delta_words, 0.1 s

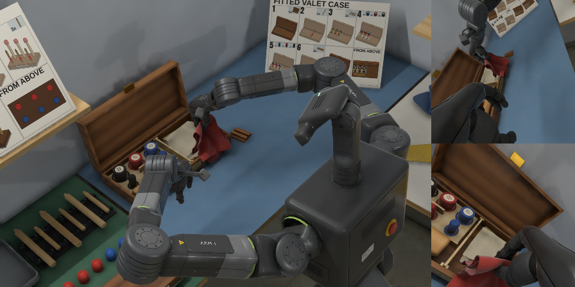R -113 1370 1515, -3 100 3, -74 -5 67, 0, tips 14 34 125, 24 47 125, 6 48 125, -10 43 56, -22 42 51. L -150 1314 1185, 0 100 0, -19 0 -98, 43, tips 15 -18 124, 24 -76 125, 6 -76 125, -10 -40 66, -21 -40 59. Base. Camera 1496, -3 69 72, 100 5 0

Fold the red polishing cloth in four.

R left 14 down 10 away 14 tipaway 1 tipleft 1t504532486i495487493m498486492r500500500l500500501 L right 0 open 1t500500499i499500499m500500500r500500500l500500500 B500500500
